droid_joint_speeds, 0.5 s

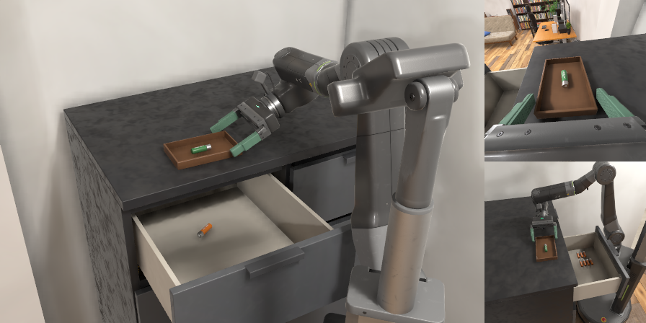R joints -38 24 75 64 89 80, 314 415 224, -60 67 -44, 74 67 0, 110. Torso joints 519. Camera -800 39 841, 83 25 -50, 28 -96 -1

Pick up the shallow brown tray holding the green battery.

[0.00, -0.02, 0.00, 0.00, 0.01, 0.02, 0.22, 0.000]
